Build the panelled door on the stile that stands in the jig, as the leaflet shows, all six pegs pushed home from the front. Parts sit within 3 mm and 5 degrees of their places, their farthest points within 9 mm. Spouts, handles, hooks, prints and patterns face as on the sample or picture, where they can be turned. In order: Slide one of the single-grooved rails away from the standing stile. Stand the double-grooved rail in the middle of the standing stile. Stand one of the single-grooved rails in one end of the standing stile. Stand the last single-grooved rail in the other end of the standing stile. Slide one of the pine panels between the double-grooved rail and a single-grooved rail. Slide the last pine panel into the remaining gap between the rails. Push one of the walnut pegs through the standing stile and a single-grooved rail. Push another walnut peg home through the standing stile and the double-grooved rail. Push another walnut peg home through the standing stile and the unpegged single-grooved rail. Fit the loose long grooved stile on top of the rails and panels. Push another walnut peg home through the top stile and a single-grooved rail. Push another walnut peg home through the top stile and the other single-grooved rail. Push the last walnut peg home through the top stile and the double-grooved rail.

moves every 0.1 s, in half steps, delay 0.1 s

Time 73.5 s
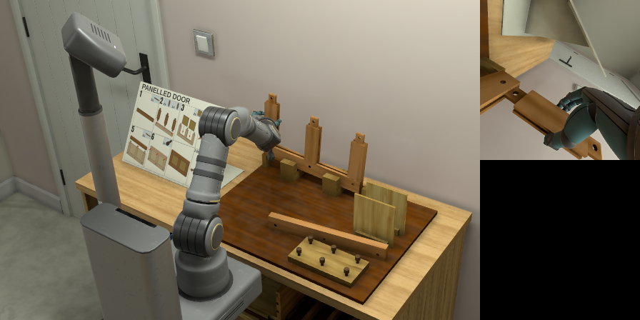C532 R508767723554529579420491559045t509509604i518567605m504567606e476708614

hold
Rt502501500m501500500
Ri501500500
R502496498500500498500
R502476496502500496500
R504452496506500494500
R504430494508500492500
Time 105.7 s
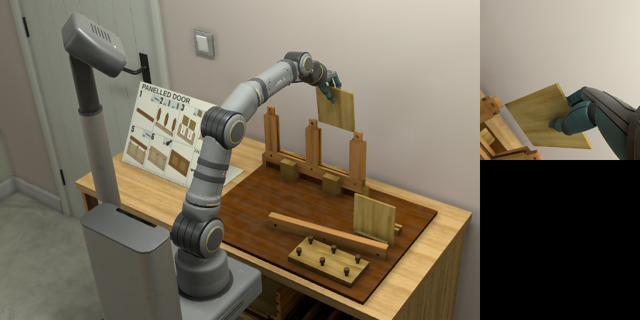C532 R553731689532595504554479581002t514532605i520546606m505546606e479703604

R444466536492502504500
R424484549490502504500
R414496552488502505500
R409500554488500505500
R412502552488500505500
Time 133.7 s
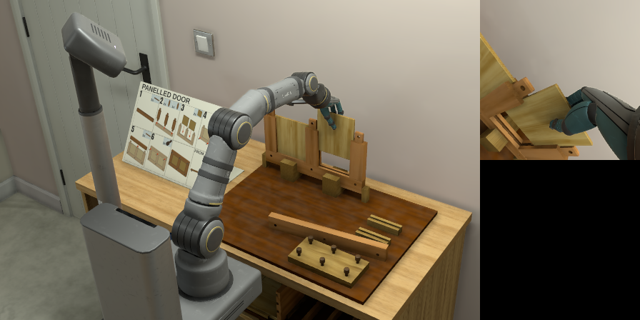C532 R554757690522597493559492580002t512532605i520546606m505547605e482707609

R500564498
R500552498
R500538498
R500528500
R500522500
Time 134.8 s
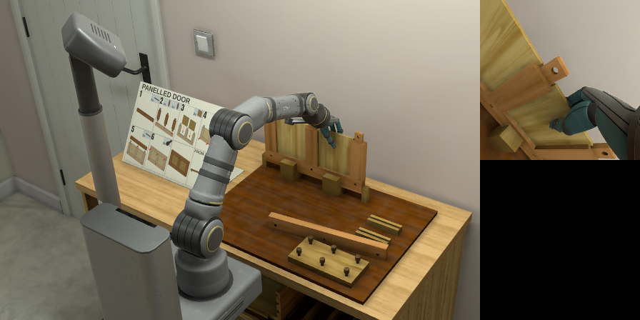C532 R554771690522597493559493580002t512532605i520546606m505547605e483709611

hold
Rt500506498i499497499m500497499
Rt500501500i500499500m500499500
Rt500499500i500501500m500501500
Rt500498500i500502500m500502500
Rt500498500i500502500m500503500
Rt500497500i500503500m500503500
Rt500492500i500508500m500508500
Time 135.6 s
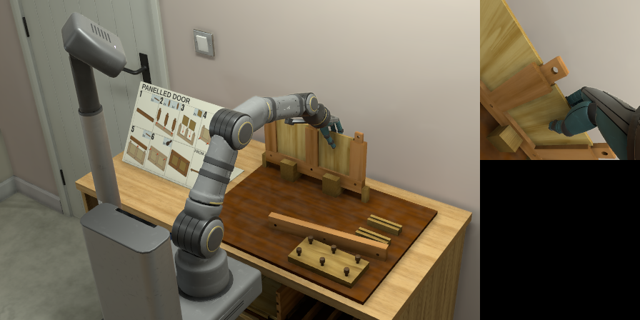C532 R554771690522597493559493580006t512530605i520548606m505549606e483709611

Rm500506500
Rt501495499
hold
Rt501500500
Rm501500499
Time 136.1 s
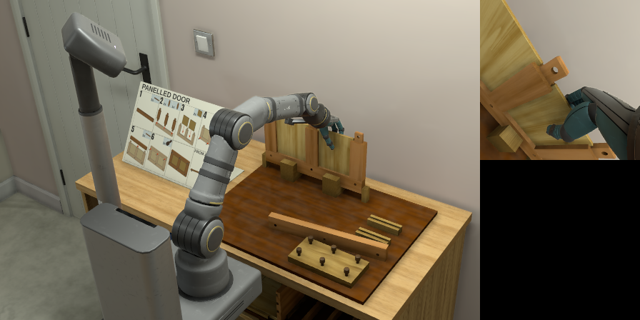C532 R554771690522597493559493580021t512523604i520556606m505556606e483709611

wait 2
R500498498i500499499
hold
R500496498
R502492500
R502476500
R502454500
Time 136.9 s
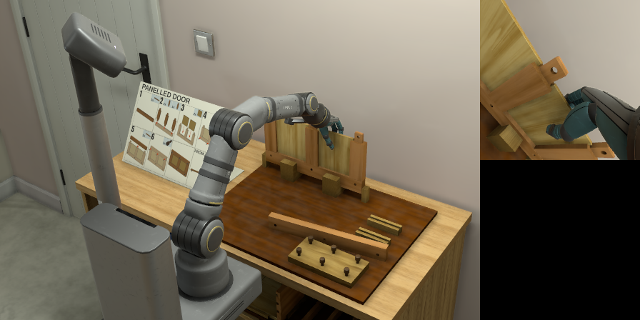C532 R554771689522597493559493580020t513523605i520555605m506555605e483709611

R498428492500502498500
R497408480500504494500
R492416456503510484500
R489450427503518474500
R487490399503524468500
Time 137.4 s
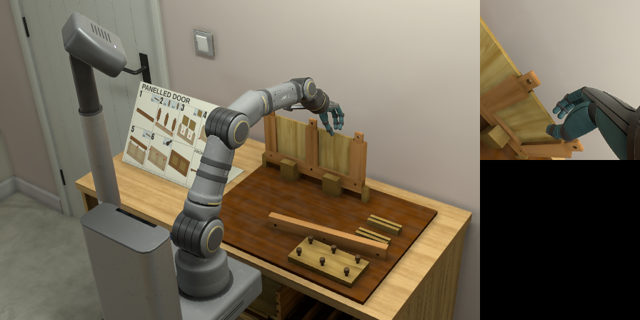C532 R554756687526596492561490579020t513523605i520555605m506555605e480705607

R485516383506524466500
R484532375505520470500
R484542375507516478500
R484550377505510488500
R487556379504506496500
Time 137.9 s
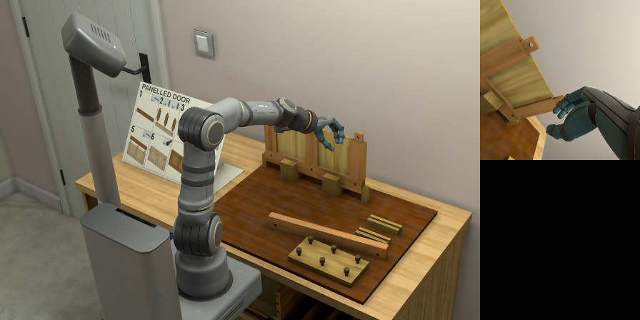C532 R551758663545589491568472568020t513523605i520555605m506555605e466696591

R487562383504500506500
R489568385503494514500
R491574389503490524500i500501501
R493578394503488530500
R495580396502484536500i500501500m500501500
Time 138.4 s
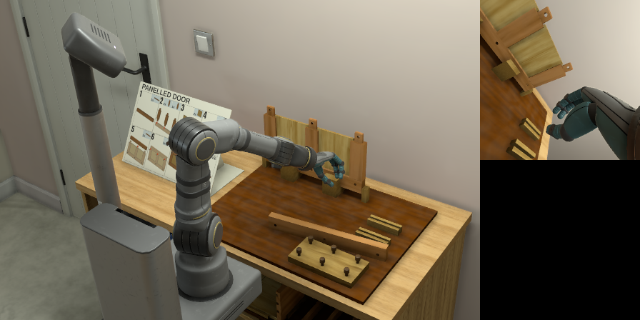C532 R548771638541591494569473567020t513523605i520555605m506555605e463695575

R495582400502482538500e514502501
R494582406502482540500e527500533
R496580414500482542500
R499570430500484538500
R500560452501486530500
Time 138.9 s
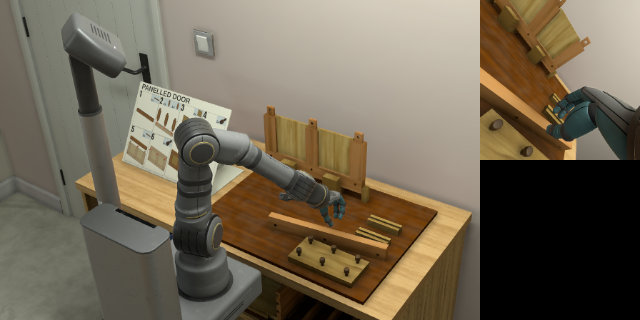C532 R546789617515599500565490575021t513523605i520556605m506556605e466695577

R501544474501490520500
hold
R500510498
hold
hold
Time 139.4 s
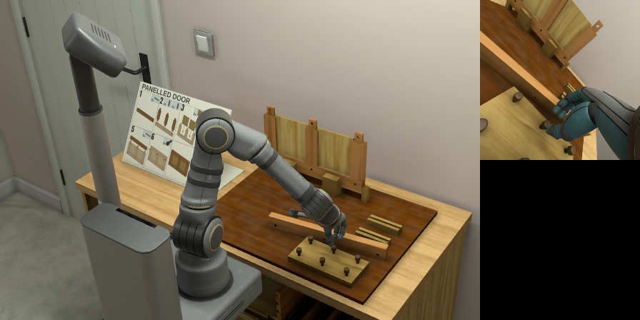C532 R545797610500600500560500580021t513523605i520556605m506556605e474698591

hold
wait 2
R502510500
R502522500
R502528500500502502500
R500528500
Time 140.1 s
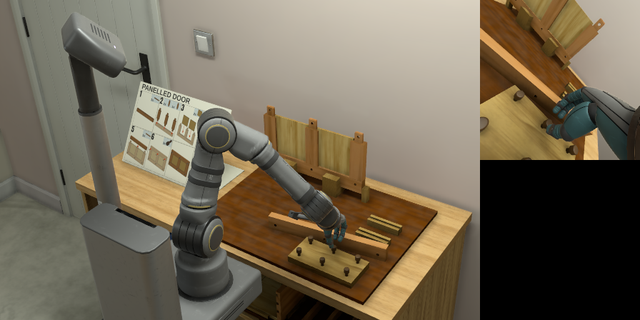C532 R545800610500600500561500580021t513523605i520556605m506556605e475698592

R500518500
R500512500t500504499i500498500m500498500
Rt500506499i500496500m500496500
Ri500496500
Rt500504500i500496500m500496500
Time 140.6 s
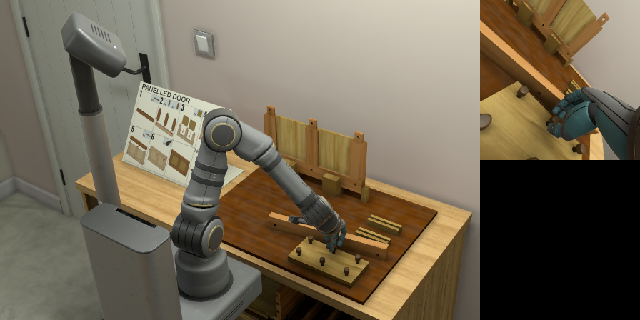C532 R545803610500600500561500579015t513527604i520554605m506554605e478700595

R502500500t500498500i500495500m500496500
Rm500496500
Ri500495500m500495500
Ri500495500m500495500
R500496500i500495500m500495500
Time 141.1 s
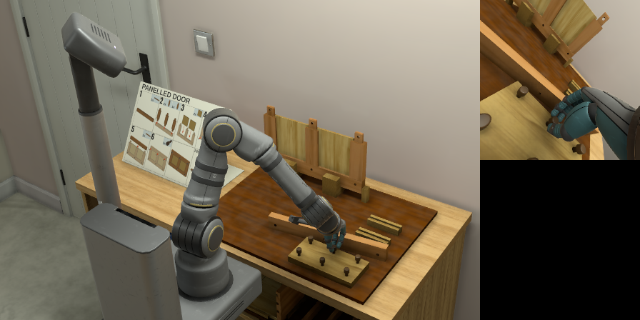C532 R545803610500600500561500579011t512525604i520548606m506548605e478700596

R500476500t500503500i500499500m499500500
R502452502498498498500t501509498i499498499m499499499
R502436510494490492500t502515496i498496498m499497498
R503434520491482486500i498494497m500495497
R505452528487472481500t501511497m500494497
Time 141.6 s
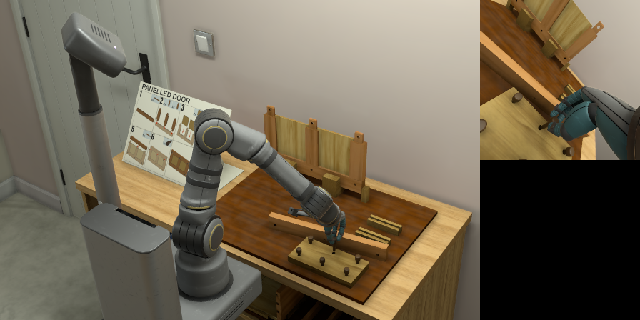C532 R545795611502600499559500581007t513527604i520547606m505547605e474698590

R507470532485468477500t500509498i499494498m500495498
R506486534483464477500
R506490534483462475500
R504492534485462475500
R506492534487462475500
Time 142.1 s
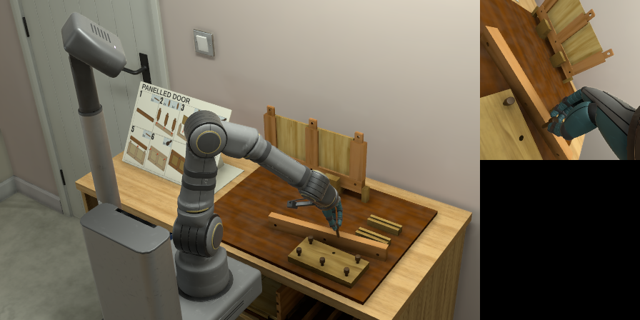C532 R547790617520597490537502593008t512527605i520546606m505547605e469696585

R504494534487462475500
R506494534487462477500t501511497
R505494532487462475500i499494498
R507494532489462475500
R505494532491462476500m500494497
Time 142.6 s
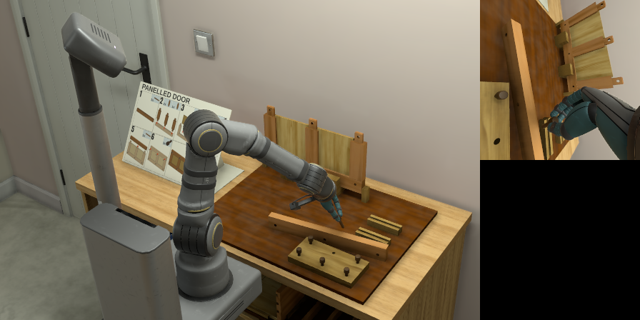C532 R549788624541591490510507599007t512527605i520546606m505547605e469696586

R507496532491462476500t501511496
R507498532493462476500
R507500530493462474500t501512496
R507502530493462474500
R507502530493462474500
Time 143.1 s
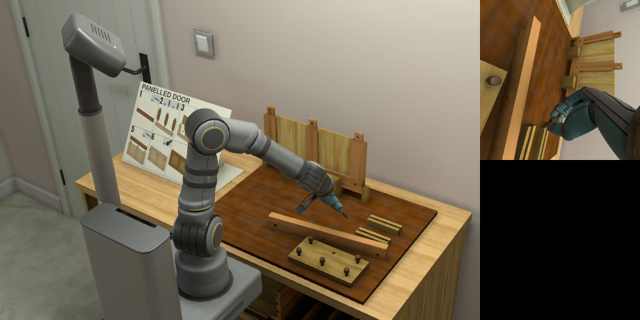C532 R550787631559581499484513598007t512527604i521546606m506547605e470697589

R507504530495462474500t501513496i498493497m499494497
R507506530495462472500
R507508530497464472500e509510530
R507510530497464470500m499493497
R507512530497464470500
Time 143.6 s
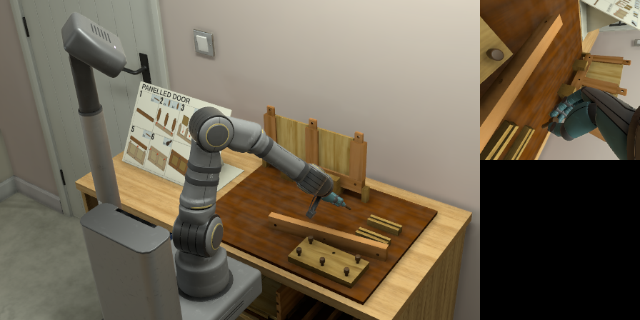C532 R552788638572568514461522589007t512527604i520546605m506547605e472698593

R509512530497464470500
R509514528497464470500
R509516530497464468500
R509518530499464468500
R509520530499466468500
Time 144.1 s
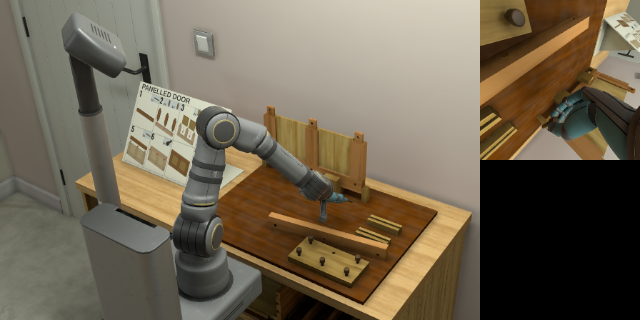C532 R554790646579550534445535576007t512527604i520546605m505546605e475701600

R509520528499466468500
R509522528500468466500
R511522529500468466500
R511524531500468466500
R511522531500468466500
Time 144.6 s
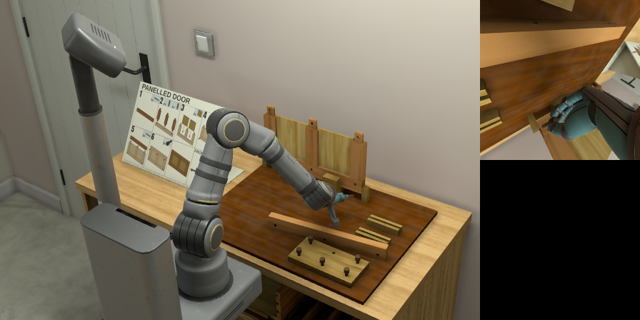C532 R556794653579531553439550562007t512527604i520546605m505546605e481706608

R509522530500468464500
R511522529500470464500
R511522529498470464500
R515520531498472464500
R516518535498472464500
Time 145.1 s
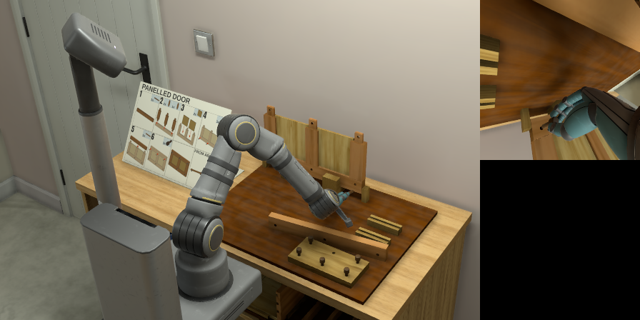C532 R558799660570512571442566547007t512527604i520546605m505546605e487714616

R521512533499478470500
R521508531499482478500
R515504521499490486500
hold
hold
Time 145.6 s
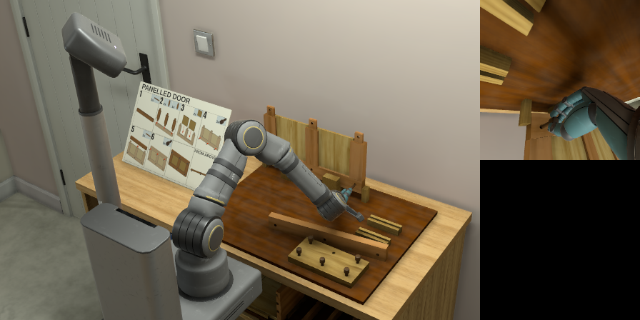C532 R561800666560500580449577538007t512527604i520546605m505546605e491721620

hold
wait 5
R504498500498498504500t502518494i498492497m500492496
R506496500494494506500i498491496
R508496502t502519493m499491495
R506498504496496504500i497491496
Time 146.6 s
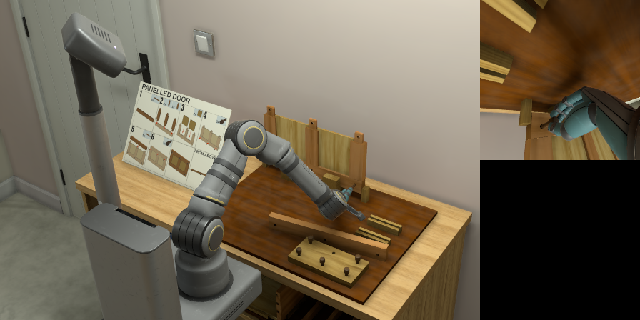C532 R561800667559502581448577537006t513527604i521546605m506546605e491721620

R508500508
R508500508498500500500
R508500508491500488500
R504498506481500475500
R504498506475500467500
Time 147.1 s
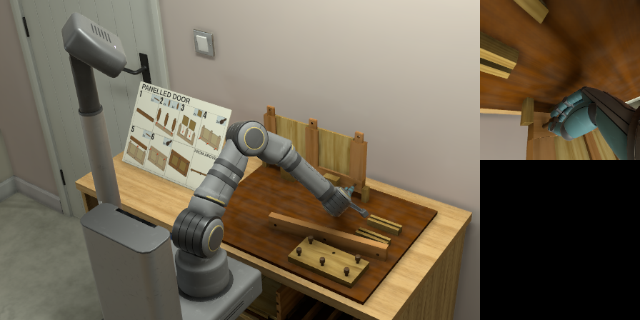C532 R563800668558505581447578533006t513528604i520546605m504546605e491722620

R504498506472500463500
R506500506472500463500e459494518
R506498506472500463500
R504500504472500463500
R504498504472500463500t500518493
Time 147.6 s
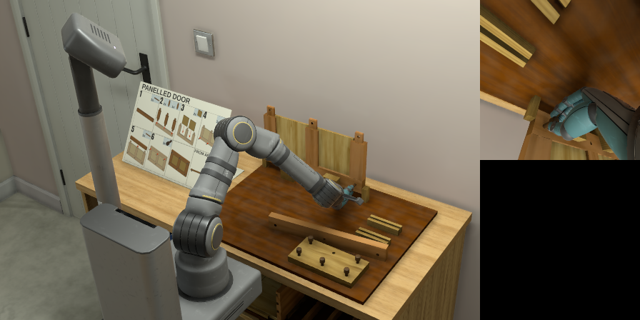C532 R563800668559505581469594516006t513528604i520546605m504546605e483720623

R504500504472500463500
R504498504474500465500
R502498504481502473500
hold
hold
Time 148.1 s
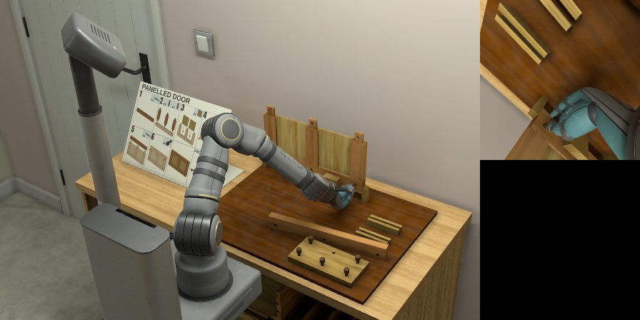C532 R563800669560505580494600497006t513528604i520546605m504546605e476720627

R504500502
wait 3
Rt500509497i499495498m500495498
R502500500t501500500i500499500m500499500
Rt500499500i500501500m500501500
R500500498t500499500i500502500m500502500
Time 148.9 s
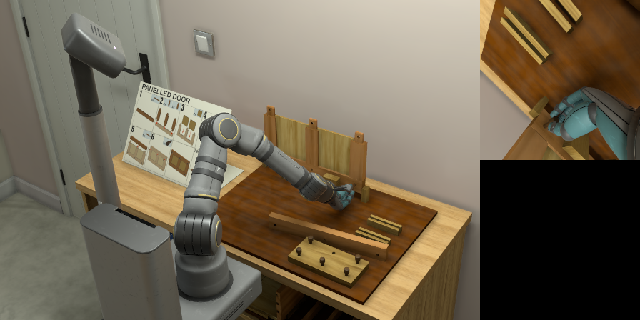C532 R563800669561505579497600496008t513526604i520547605m504546605e475720627

R496500494504498498500t500499500i500502500m500503500
R493502488508498494500t500501500i499500500m500501500
R491504486515498489500t500497500i500503500m500503500
R491506488519500485500t500498500i500502500m500501500
R492508494517500487500t500499500i500502500m500502500
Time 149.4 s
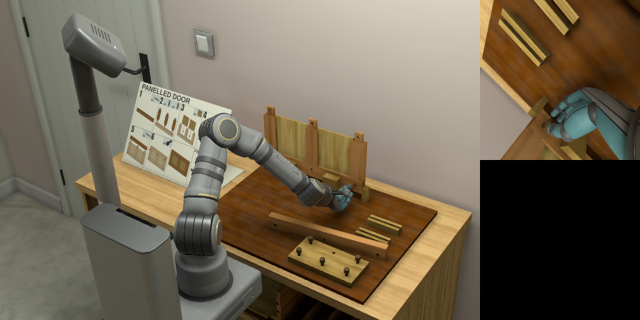C532 R562801667560498580501600502013t513524604i520549605m504550605e474721628

R496510498515500489500t500502500i500503500m500502500
R500516500m501502500
R502522502t500501500i500503500m501503500
R506520504494500504500
R508516508488500509500
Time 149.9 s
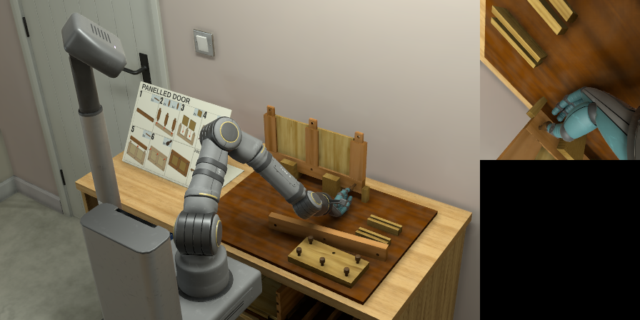C532 R561803667560488579507599509014t513525604i520553605m505550604e474726632

R510514510481500515500m501507501
R511512513479500515500t500499500i500501500m501510502
R511510515477498517500m501513503
R511510515477498515500t500498500i500502500m501516503
R511510515477500515500t500498500i500502500m501518503
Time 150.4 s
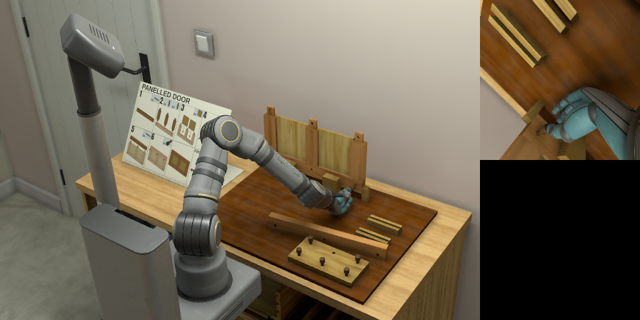C532 R562804668560505580496600496015t513524604i520554605m505547604e476723629

R511510515477500515500m501519502
R511510513479500515500t499496501i500503500m501521502
R511510513481500513500t499495501m501521501
R510510508486500509500t499494501m500522501
Rt499493501
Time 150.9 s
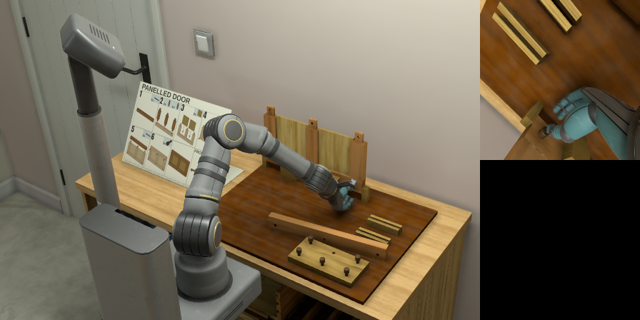C532 R564804670558524578485597482020t513523604i520558605m505554605e478720626

Rm500520500
Rt500493501
Rt500492501m501519500
Rm501520500
Rt500491501
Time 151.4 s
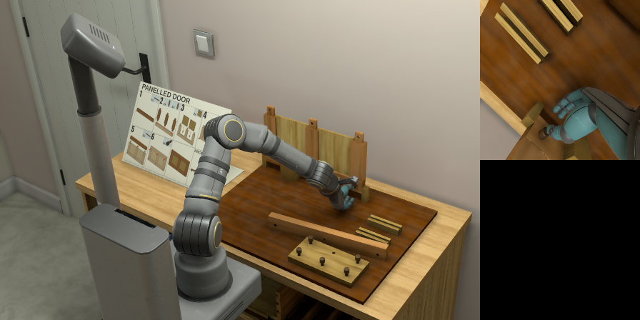C532 R564804670558527577483596479023t512523604i520558605m505557605e478720626

hold
Rt500491501
Rt500490502
Rm501520501
Rm501521501
R502506502t501490501
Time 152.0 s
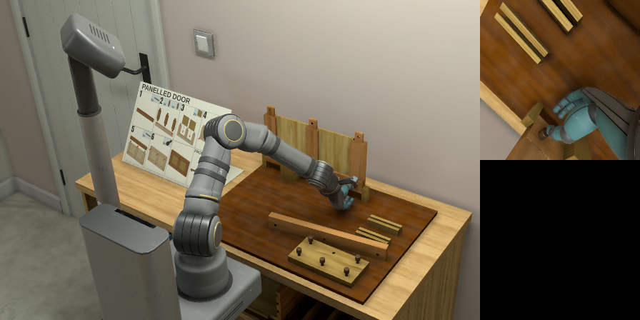C532 R564804670558527577483596479024t512522604i520558605m505558605e478720626

R502500500t501491501m500519499
R498492494
R491484484
R480472465502506502500m500510499
R472460449504512508500t500504500m500504500
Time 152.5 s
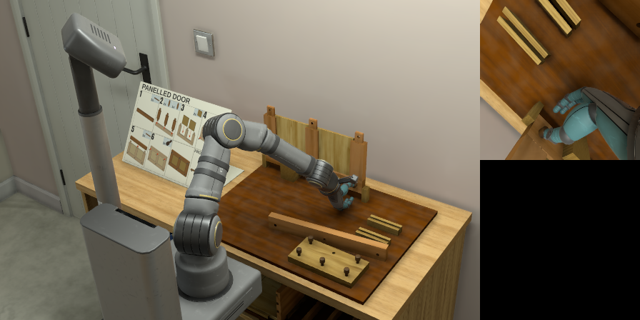C532 R563803669558527577483596479038t513514605i520558605m505571606e477719625

R478458445505522516500t500507499m500492501
R488466451507530524500t500507499m500499500
R496476458507536528500m500494500
R500480460507536530500m500491500
R500480460507536528500m500488500
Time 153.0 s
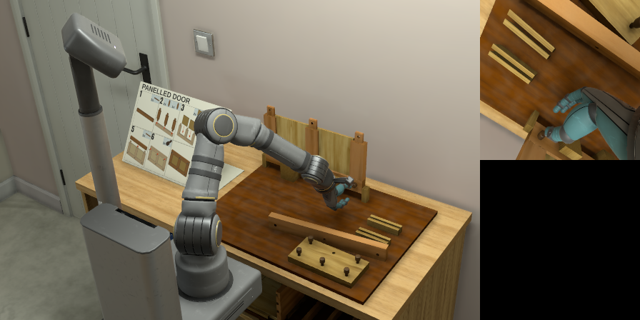C532 R560796659566532568469594486033t513519605i520558605m506571606e473710618

R500480460507536528500t500503499i500498499m500499499
R500480462509536528500t500514497i499493498m500498498
R500482460507536530500t500499500i501500500m500498500
R500482460507536530500t500506499i500498500m500493499
R500482460507536528500t499494501i501503501m500500501
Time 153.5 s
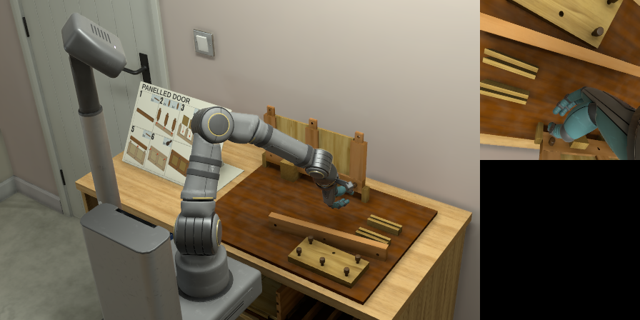C532 R559792650574544551448585503019t513527603i519554604m506562605e471708616

R502482462509536528500m500500501
R502484462509536528500m500499501e504502504
R502486460507536530500i500501500m500497500e508504504
R502488460507536530500e510504504
R502490460507536528500
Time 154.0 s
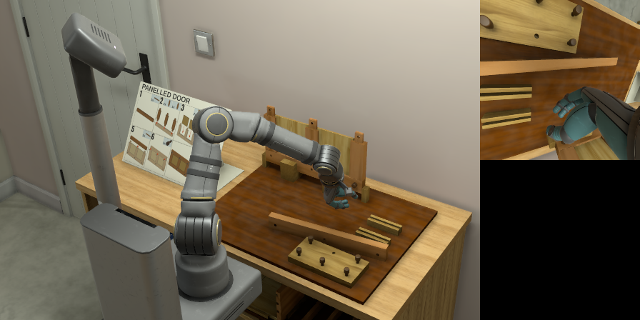C532 R559789641574558534434571523024t512521604i520557605m506559606e471708616

R504490460507536528500
R502494460507536528500
R504494458507536530500m500499500
R504496458509536528500
R504498458509536528500
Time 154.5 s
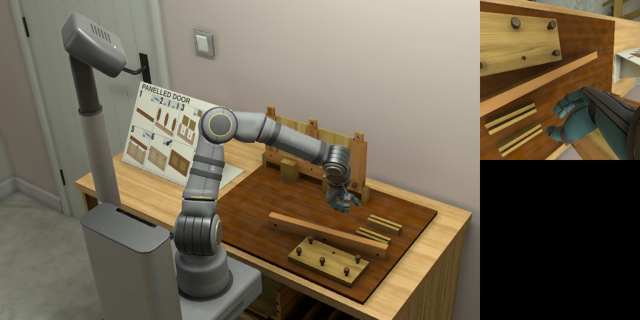C532 R559787631567572518430555545024t512521604i520557605m506558605e475709615

R502500458509536528500
R502502458507536530500
R504504458507536530500t500501500i500499500
R504506458507536528500
R504508456507536528500
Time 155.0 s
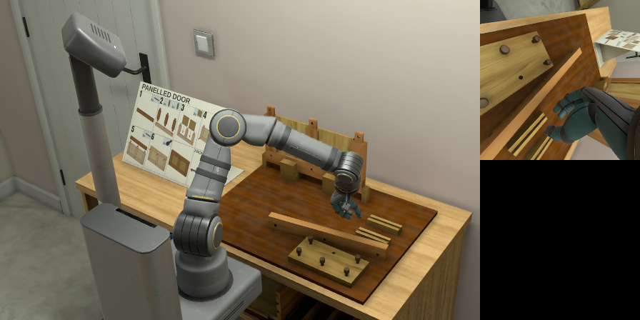C532 R559788622553585506435536567024t512521604i520557605m505557605e481710615

R504508456507536528500t500499500i500501500
R504510456507536528500t500500501i500500501
R504510456509536528500
R504510454509536528500t500501500i500499500
R504510454509536528500
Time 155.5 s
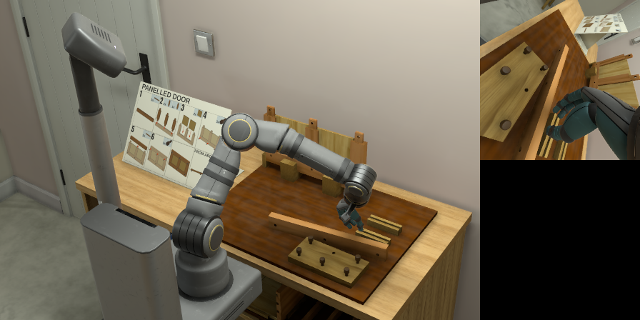C532 R560790612534594499449520584023t512521605i520557606m505557605e489713613

R504512456507536530500
R504514456507536530500
R506516458507536528500
R504520462507534526500
R503524472507528522500
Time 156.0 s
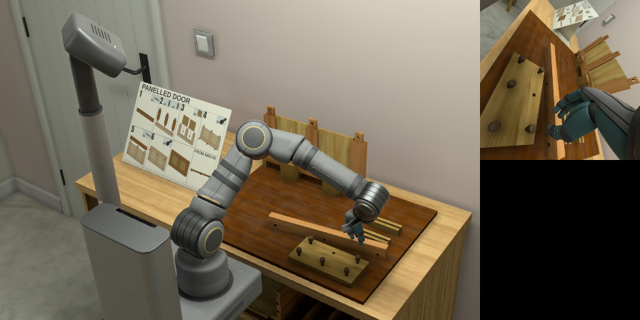C532 R560793603512599498471506596022t512522604i520556605m505557605e498718609

R503528484505522518500
R502522494
hold
R500502500500502502500
hold
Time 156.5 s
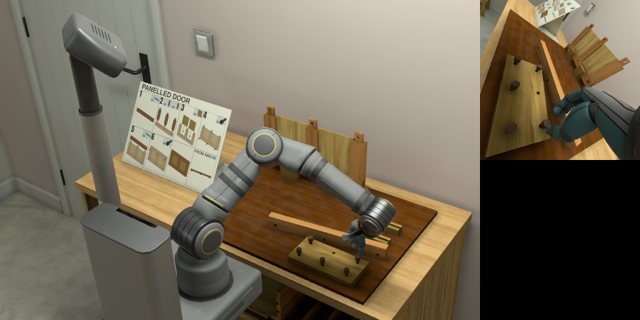C532 R560797599500600500485500599022t512522604i520556605m505557605e503721607

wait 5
R500500502
hold
hold
R500512500
R500522500
R500528500
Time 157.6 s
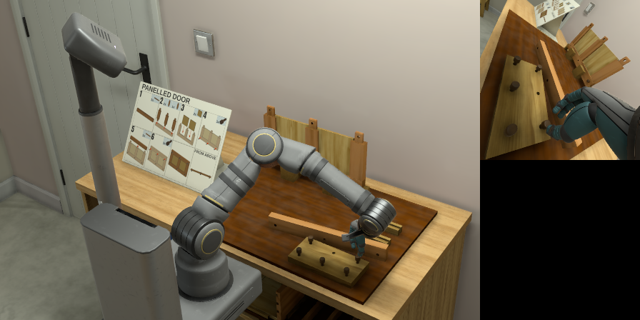C532 R560798599500600500486500599022t512522604i520556605m505557605e503722607

R500526500
R500518500
Rt500502500i500497500m500497500
R500504500t500505500i500495500m500495500
R500504500i500495500m500495500
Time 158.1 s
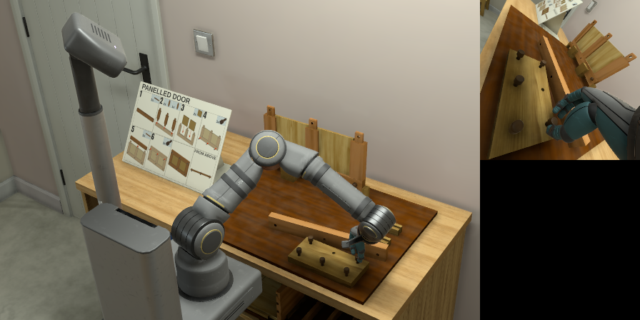C532 R560803599499600500486500599021t513523604i520556605m505556605e505724608

Rt500504500i500495500m500495500
Rt500504500i500495500m500495500
Rt500504500i500494500m500495500
Rt500499500i500499500m500494500
Rt501505499i499498499m500498499
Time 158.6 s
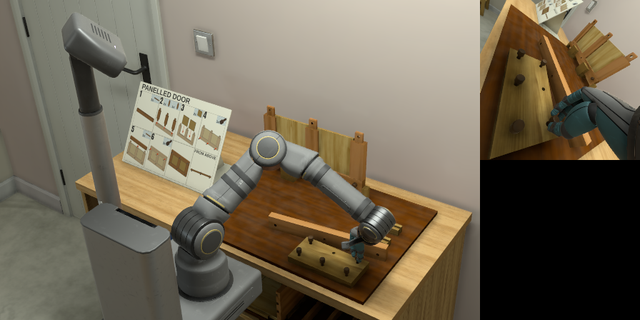C532 R560803599500600500486500599009t512527605i521549606m506549606e505724608

R502496502t501511496i498496498m499497497
R500474502t502515495i499495498m499497497
R500448504500500496500t501513496
R491432518499494486500i499493498m500494498e456460510
R484434535499490476500
